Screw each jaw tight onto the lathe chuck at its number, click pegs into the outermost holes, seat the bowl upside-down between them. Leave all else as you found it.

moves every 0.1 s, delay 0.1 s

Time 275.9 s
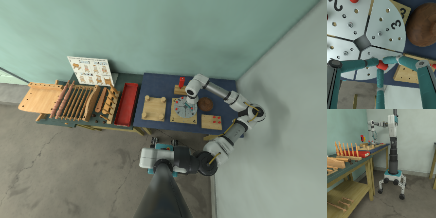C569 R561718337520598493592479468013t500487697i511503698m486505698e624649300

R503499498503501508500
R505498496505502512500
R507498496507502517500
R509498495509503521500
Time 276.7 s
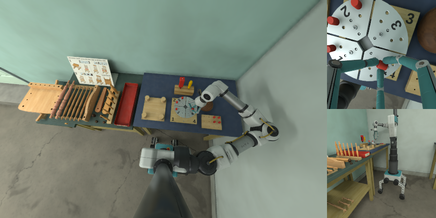C569 R563718336484599507592517464013t500487697i511503698m486505698e639654276

R514499492514504533500
R514501493514504534500
R514502493515504534500
R514505495514505534500
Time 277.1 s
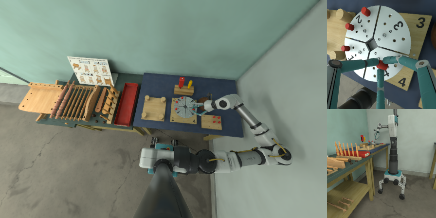C569 R564717335451585521578553466013t500487697i512503698m486505698e646656247

R514507496514505532500
R514509497514505531500
R513512497513505528500
R512513497512505526500i484498495
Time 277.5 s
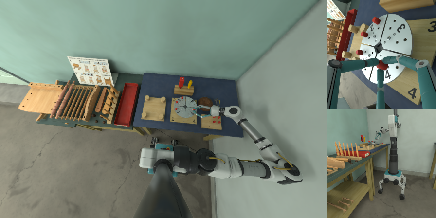C569 R566718334426559533552581472013t500487697i512503698m486505698e645654228

R509512497510505522500
R507510497509504519500
R504507498507503514500
R503505499505502510500
